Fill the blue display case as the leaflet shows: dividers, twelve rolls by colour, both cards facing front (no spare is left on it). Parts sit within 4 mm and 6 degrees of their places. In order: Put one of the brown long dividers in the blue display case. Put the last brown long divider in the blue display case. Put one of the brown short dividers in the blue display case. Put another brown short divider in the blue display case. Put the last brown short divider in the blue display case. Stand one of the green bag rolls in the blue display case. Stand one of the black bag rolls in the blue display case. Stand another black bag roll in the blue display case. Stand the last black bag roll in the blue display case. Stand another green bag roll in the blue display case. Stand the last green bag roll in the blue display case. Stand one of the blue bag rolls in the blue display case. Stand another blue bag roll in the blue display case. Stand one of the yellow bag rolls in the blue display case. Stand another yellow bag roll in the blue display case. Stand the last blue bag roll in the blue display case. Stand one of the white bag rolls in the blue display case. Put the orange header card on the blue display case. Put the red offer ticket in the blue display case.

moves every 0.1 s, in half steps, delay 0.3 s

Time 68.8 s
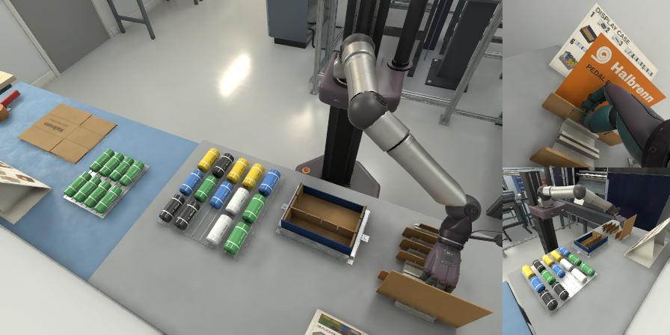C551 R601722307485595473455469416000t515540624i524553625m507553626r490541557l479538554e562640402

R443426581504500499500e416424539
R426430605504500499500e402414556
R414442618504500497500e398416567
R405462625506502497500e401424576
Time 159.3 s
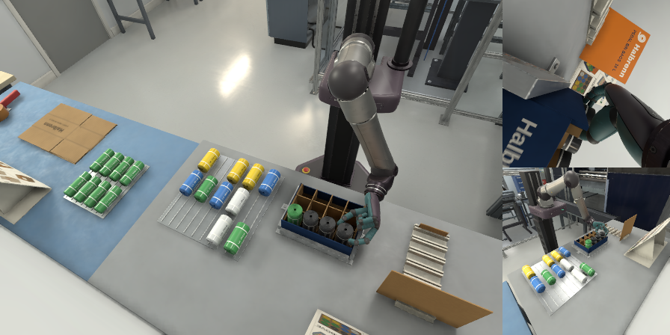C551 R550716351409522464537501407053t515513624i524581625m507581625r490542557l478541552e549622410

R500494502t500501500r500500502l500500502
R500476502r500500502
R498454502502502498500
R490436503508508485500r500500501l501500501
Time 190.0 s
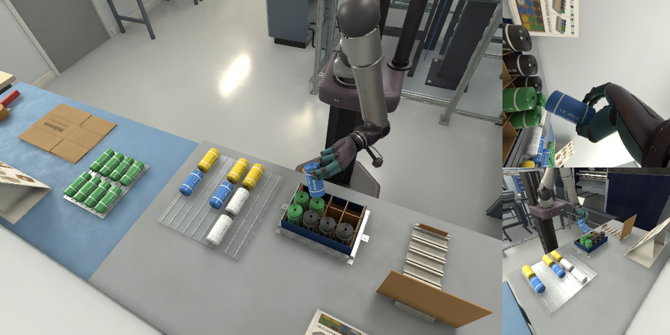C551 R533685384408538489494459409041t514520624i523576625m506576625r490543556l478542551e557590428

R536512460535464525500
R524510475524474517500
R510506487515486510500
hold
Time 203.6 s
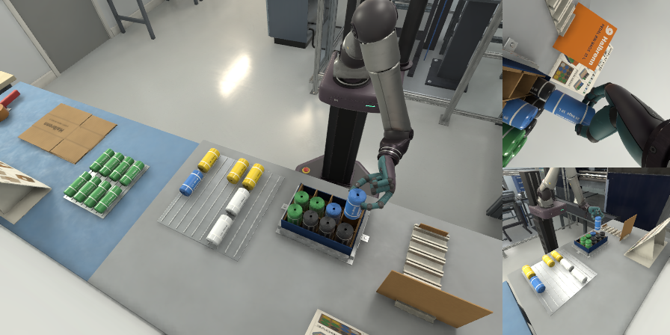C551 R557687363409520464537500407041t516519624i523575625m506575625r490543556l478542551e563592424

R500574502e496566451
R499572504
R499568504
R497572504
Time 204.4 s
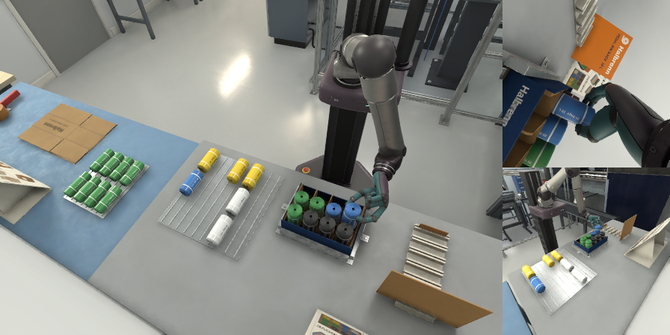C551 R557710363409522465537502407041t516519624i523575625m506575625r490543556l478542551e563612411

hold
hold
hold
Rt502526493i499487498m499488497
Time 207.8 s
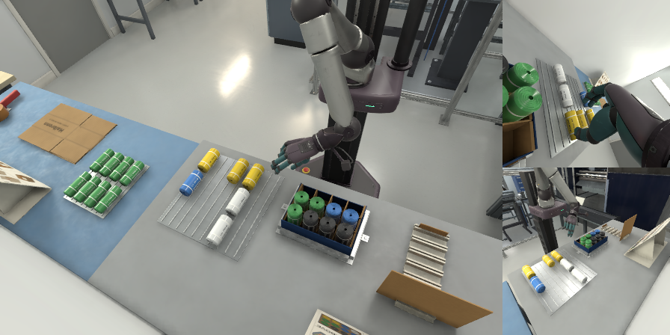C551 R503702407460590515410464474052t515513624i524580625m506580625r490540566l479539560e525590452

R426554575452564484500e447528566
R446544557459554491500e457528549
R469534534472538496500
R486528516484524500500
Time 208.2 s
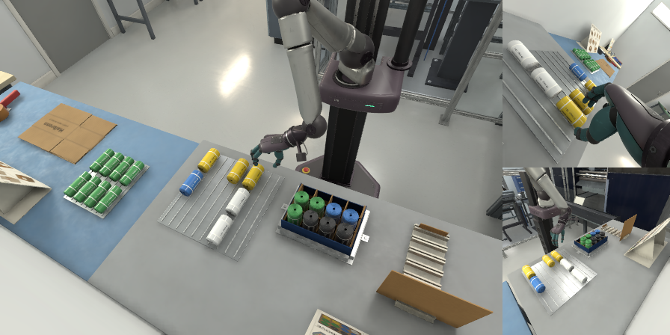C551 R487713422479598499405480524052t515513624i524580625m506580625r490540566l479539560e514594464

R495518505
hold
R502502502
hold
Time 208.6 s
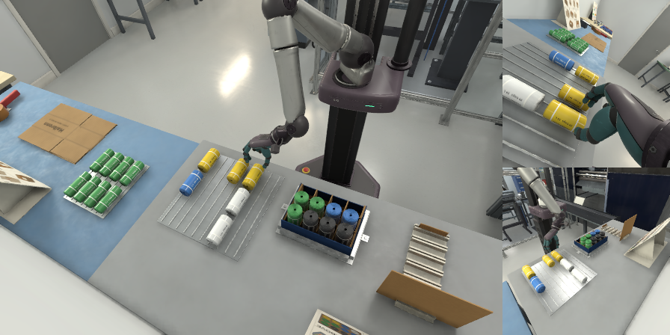C551 R482719427480597488413488547052t515513624i524580625m506580625r490540566l479539560e509598467

hold
R502498502
hold
R502506502
R502522500498500500500
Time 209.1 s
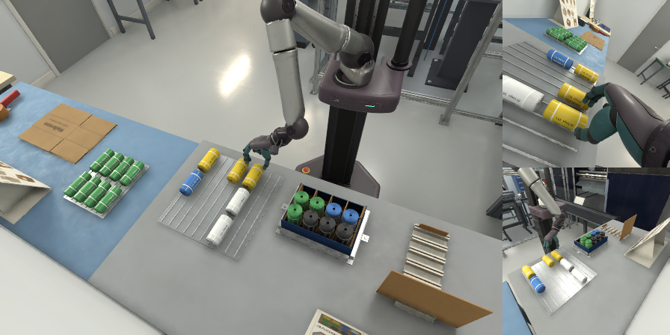C551 R482720427480597488413488547052t515513624i524580625m506580625r490540566l479539560e509599467

R502536500
R502540500
R500538502500498502500
R500534502
R502526502
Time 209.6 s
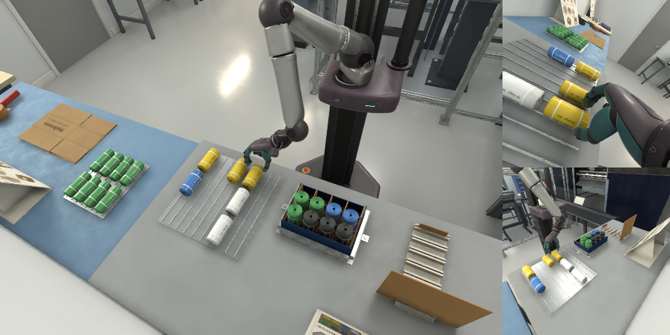C551 R482725427480597487413488548052t515513624i524580625m506580625r490540566l479539560e507602465

R502514500
hold
hold
Rm501501500
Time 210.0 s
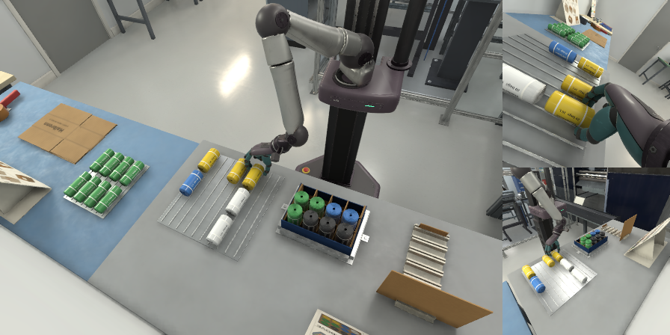C551 R482730427479597487412488547052t515513624i524580625m506580625r490540566l479539560e505607463

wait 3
R502500500
hold
hold
Rt500511500i500489500m500490500
Rt500508500i500496500m499496500r500500499l500500499
Rt501519497i499492499m499492498r500500497l500500498
Rt502528492i498488497m499488495l501500497
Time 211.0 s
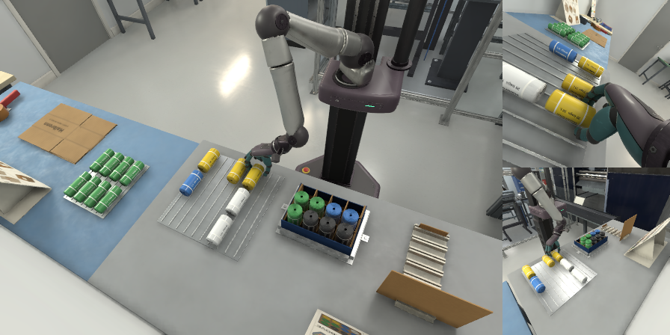C551 R482730427479597487413487547049t515515624i524578625m507579625r490540566l479539560e505607462

Rt503531491i498485497m500486495r500500497
Rt503533490i499481496m500482495r500500497l501501497
Rr500500497
Rr500500497l500500498
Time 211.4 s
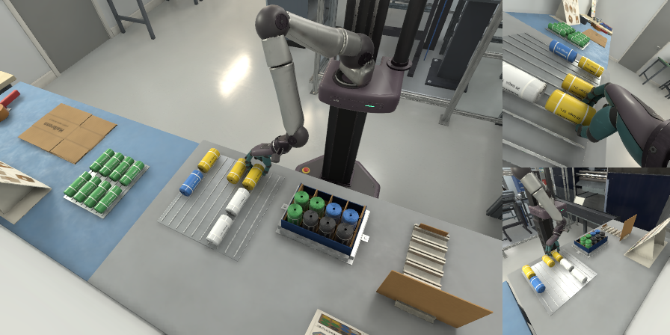C551 R482730427479597487412488547042t515520624i523576625m506576625r490540563l479539557e505607462

Rr500500497l500500498
hold
R502488500t503533489r500501497l500501498
R502468500e510474515
R504452501504496503500e518464515
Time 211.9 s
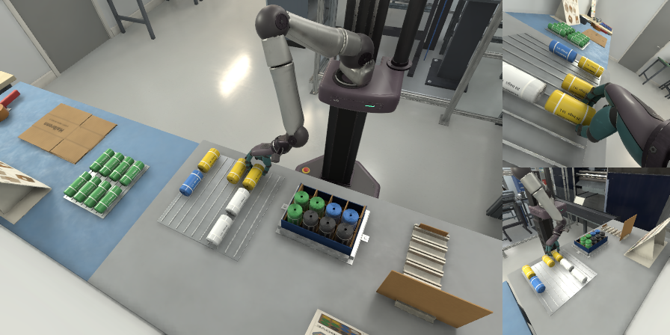C551 R482730427479597487413488547041t515519624i524575625m507575625r490540559l479540554e505607462

R506450499511488508500r499501499l500501499
R515452492522474517500
R529456482535458529500
R542454471545446538500r500501499l500501499
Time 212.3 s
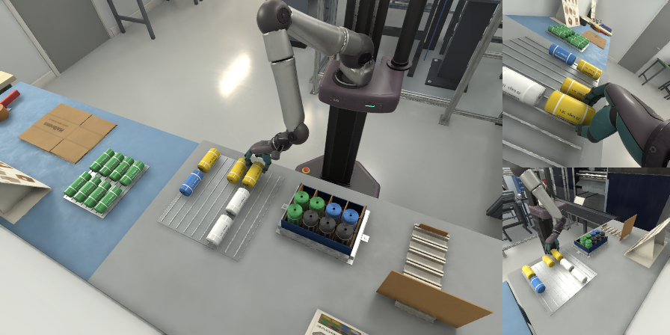C551 R482724427478597488412485545041t515519624i524575625m507575625r490541557l479540552e507602464

R555450465551440543500
R562446462553438543500e554500412
R568444463553438543500
R569446463553438543500
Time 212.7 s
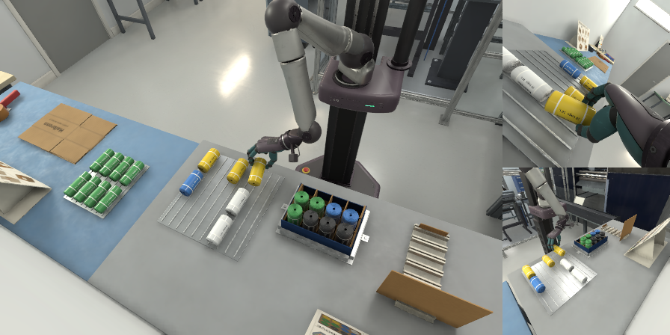C551 R487716423461592503409461513041t515519624i524575625m507575625r490542556l478542551e514600453

R569446463553438543500
R569446463553438543500
R569448463553438543500
R569450463553438543500
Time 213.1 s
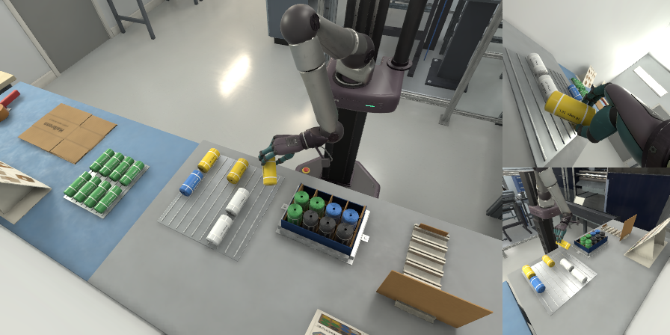C551 R498706417437577511425443465041t515519624i524575625m507575625r490542556l478542551e525599439

R568454463553438543500e569486467
R568456463553438541500e567480479
R566460462553438541500
R564464460553438541500
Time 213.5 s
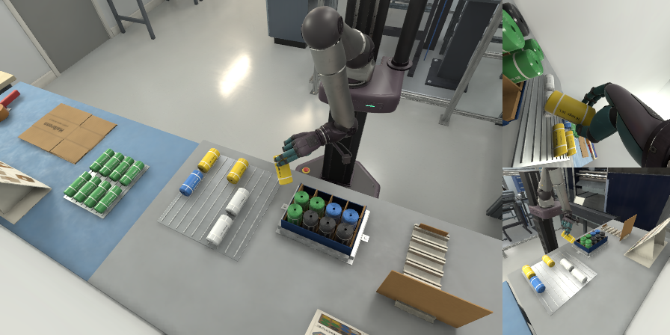C551 R509697410417555504460446425041t515519624i524575625m507575625r490542556l478542551e538597431

R562468458551438541500
R556474459549442539500
R547482464544448536500
R536488471536458529500
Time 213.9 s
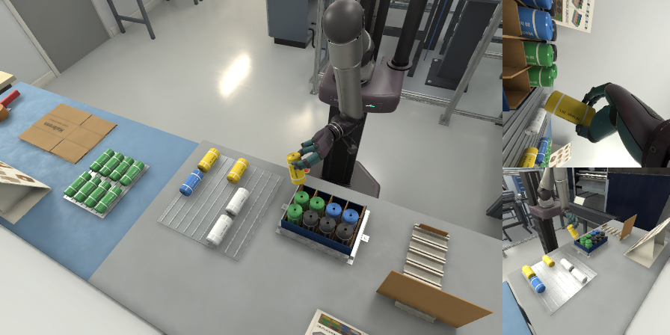C551 R520690402407535486503469405041t515519624i524575625m507575625r490542556l478542551e549592429

R523494481527468522500
R511496489516480514500
R504498499509488507500
hold
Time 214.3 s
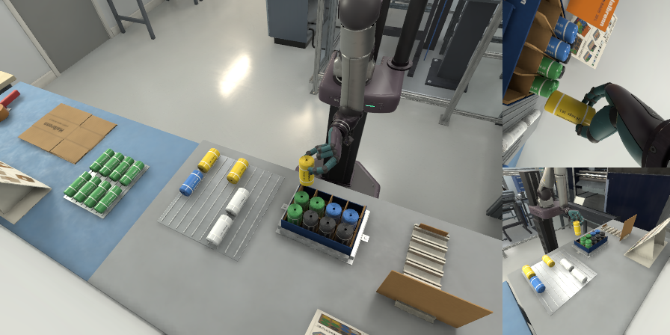C551 R527687395408522467532495406041t515519624i524575625m507575625r490542556l478542551e557586432

hold
hold
Rt504533489r500501500
hold
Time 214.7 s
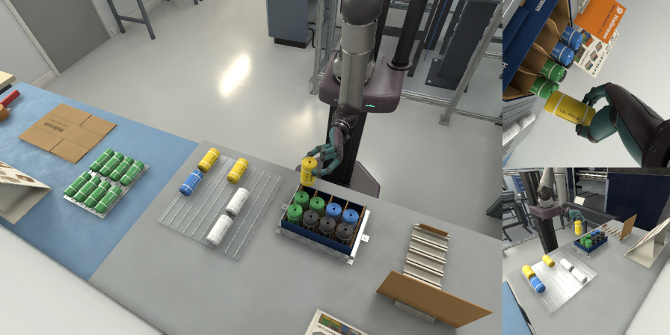C551 R528687394409521463537501407041t515519624i524575625m507575625r490542556l478542551e557585433

R500512502498500498500
R500536500496502497500
R500560500e472574436
R500574500
R500576502
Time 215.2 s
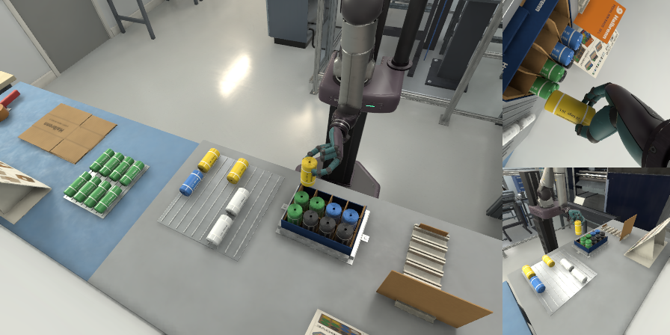C551 R528688394409521463537500407041t516519624i524575625m507575625r490543556l478542551e556588431

R499572504
R501570504
R502574502
R500570502
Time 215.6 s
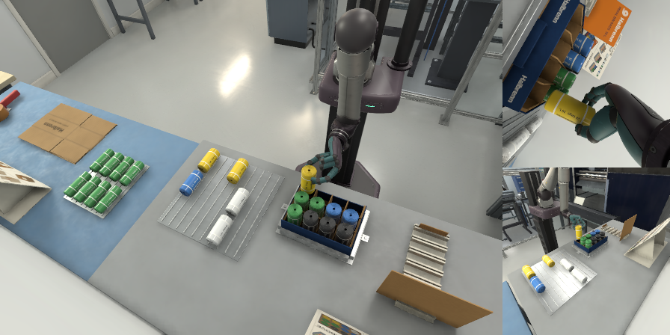C551 R528700394409521464537499407041t516519624i524575625m507575625r490543556l478542551e552603419

R500558502
R499536504
R499518504
hold
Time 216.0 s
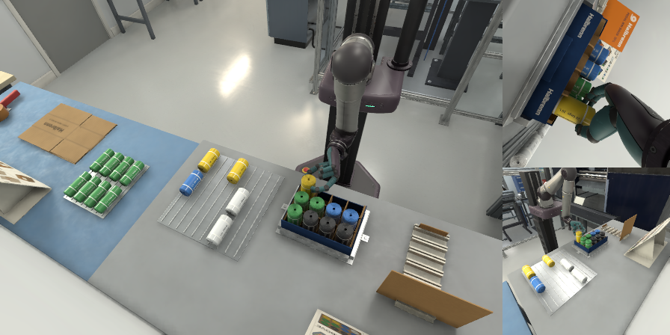C551 R528713394409521464537499407041t516519624i524575625m507575625r490543556l478542551e551617411

hold
hold
Rt502526493i498487497m499487496
Rt501509499i499495500m500496499
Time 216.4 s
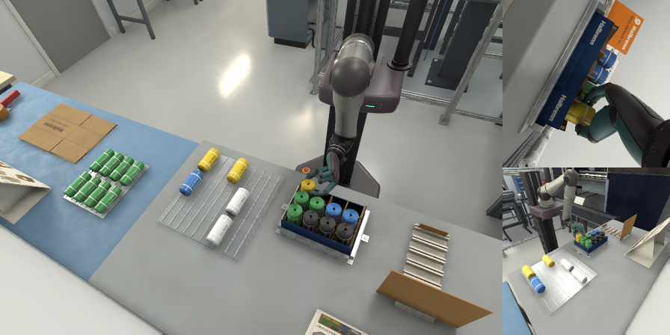C551 R528716394409521464537499407041t516519624i524575625m507575625r490543556l478542551e550620410

Rt500499500i500501500m500501500
Rt500497500i501503500m500503500
Rt500496500i500505500m500505500
Rt499493500i500507500m500507500r500498503l500498504
Rt499495500m500505500r500497504l500499503
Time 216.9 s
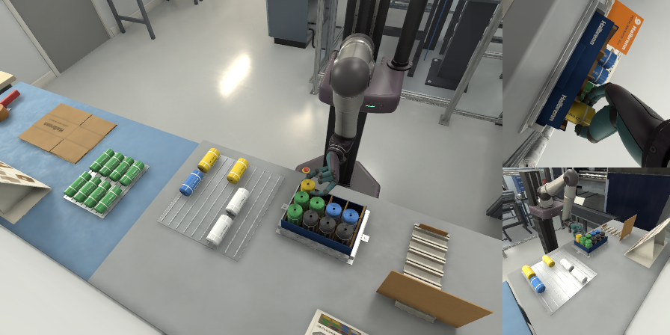C551 R528716394409521464537499407045t516517624i524577625m507577625r490543556l478542551e550620410

Rt499498500i499500500m499501500r500498506l501498506
Ri500498500m499498500l500500503
Rr500500502l500500503
R500496502i500499500m500499500r500500502l500500502
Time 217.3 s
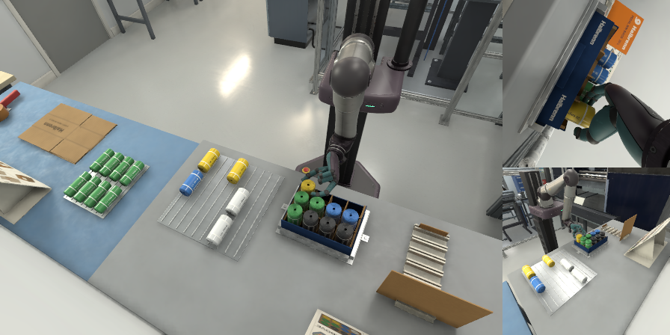C551 R528716394409521464537499407057t515511624i524584625m507583625r490541559l478541554e550620410

R500476502r500500502e494476513
R498456502498502498500e495452524
R496448503487510490500r500500502l501500501
R491454505476524481500r500500502
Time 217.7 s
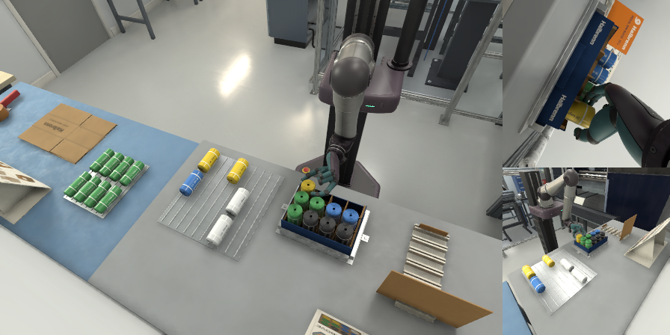C551 R528716394409521464537499407054t515512624i524581625m506581625r490540563l478540558e550619411

R478464513462538471500
R463470523452550463500l500499501
R445478537447558459500
R431484545445560458500e443494533
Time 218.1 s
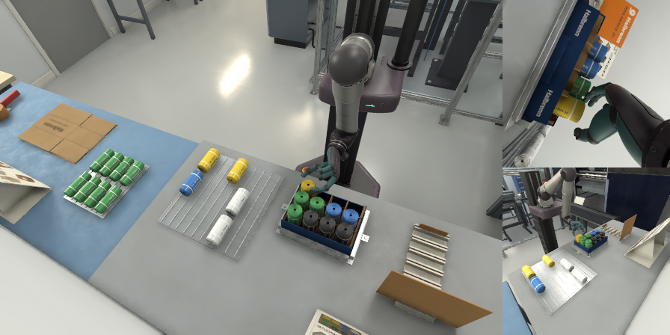C551 R527708395408525470529489405054t515512624i524581625m506581625r490540565l479540559e547612415

R420492552445562458500e464484529
R414498555445562458500e463480537
R408504558445562458500
R403510562445564458500
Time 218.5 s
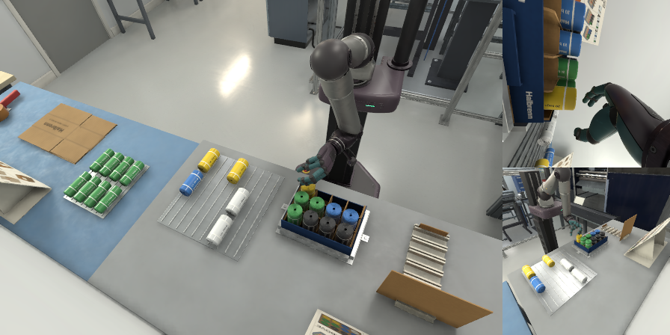C551 R517705401409541490490457410054t515512624i524581625m506581625r490540566l479539560e537611421

R401514564447564459500
R401516564447564457500
R401516565449562457500e429466610
R401516565449562457500e436464619
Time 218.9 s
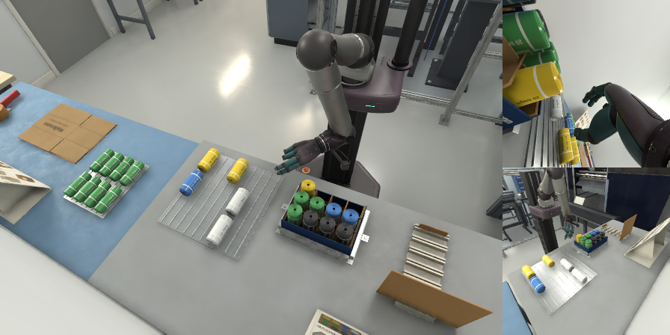C551 R502707411422562505449440439054t515512624i524581625m506581625r490540566l479539560e526607431

R401518565449562457500
R403518566449562455500
R409516563449560455500
R417514560449558455500
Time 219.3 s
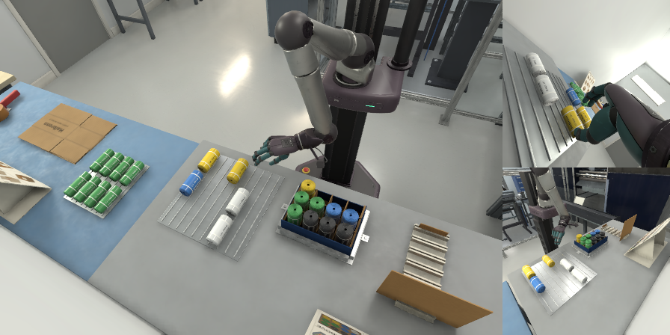C551 R486711422443582509418445482054t515512624i524581625m506581625r490540566l479539560e514601450

R433514548455550460500e484480603
R451512536462542467500e487490581
R473516521475530476500e487504551
R489518511486518486500
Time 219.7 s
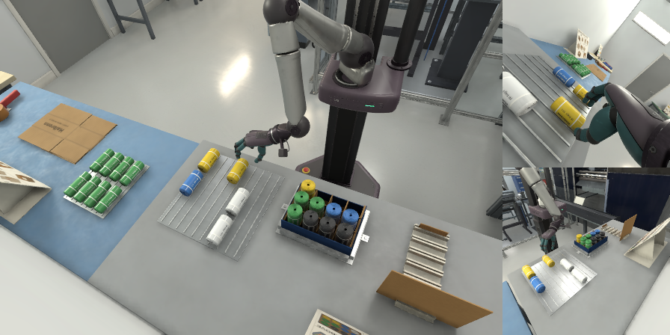C551 R471715432468595498409470527054t515512624i524581625m506581625r490540566l479539560e510596470

hold
R502508502
hold
hold
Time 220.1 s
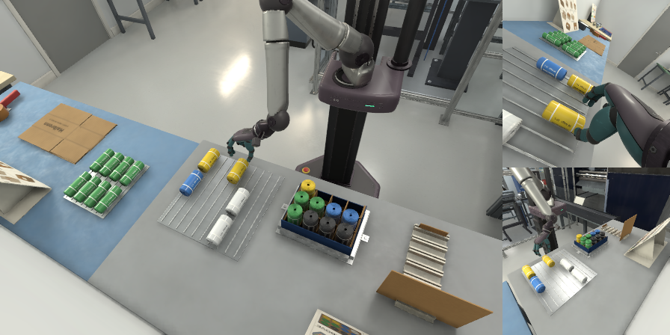C551 R467718435480597488412488546054t515512624i524581625m506581625r490540566l479539560e508597477

hold
R502516500498502502500
R502532500
R502542500
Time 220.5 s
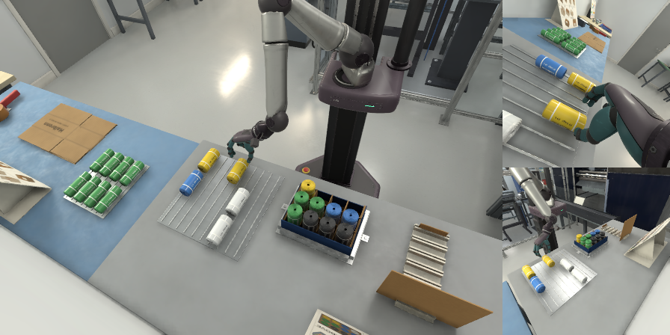C551 R467719435481597488412488546054t515512624i524581625m506581625r490540566l479539560e508597476

R502542500
R502536500
R502532500
R502522500
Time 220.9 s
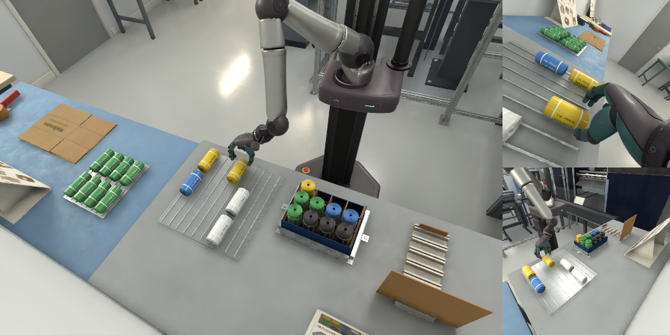C551 R467725435480597488413488547054t515512624i524581625m506581625r490540566l479539560e505602474

R502510502
hold
hold
hold
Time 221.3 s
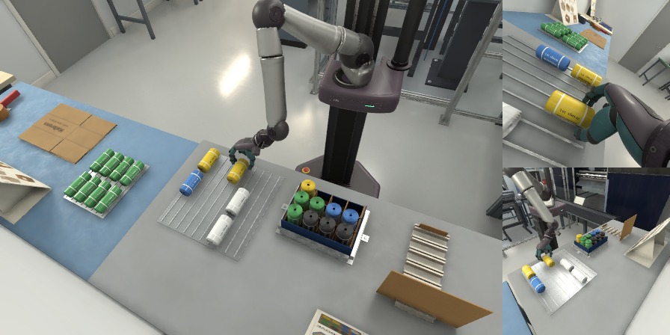C551 R467729435480597487413488547054t515512624i524581625m506581625r490540566l479539560e502606473

Rt500506500i500494500m500494500
Rt500512500i500488500m500488500
Rt500504500i500495500m500495500
Rt501508499i500497499m500497499r500500499l500500499
Rt502520496i499493498m500492497r500500497l501500497
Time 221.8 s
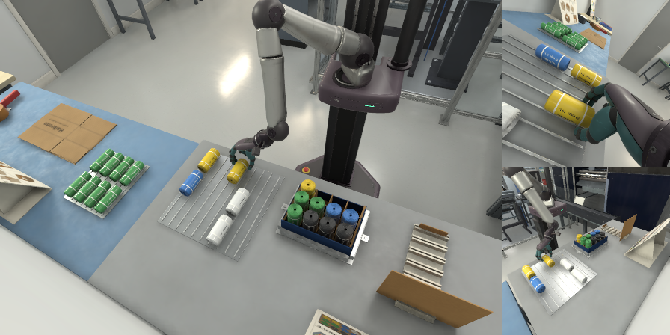C551 R467729435480597487413488547045t515517624i524576626m506577626r490540566l479539560e502606473

Rt503532491i498486497m499486495
Rt503532491i498485497m499485495r500500497
Rt503533490i498482496m499482494r500500497l501500497
hold
Rr500500497
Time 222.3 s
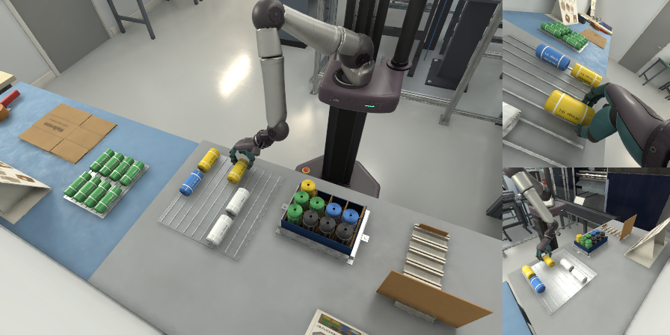C551 R467730435480597487413488547041t515520624i523575625m506576625r490540563l479539557e502606473

Rr500500497l500500498
hold
R502496500
R502478502r499501498l500501498
